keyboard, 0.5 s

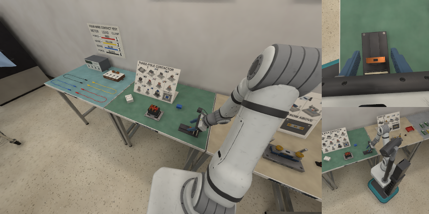R 206 625 421, -54 80 27, 42 -2 91, 61. Base. Head 9 46. Camera 687, 0 72 69, 100 0 0

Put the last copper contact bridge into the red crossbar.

> d2 f6 s1 k1
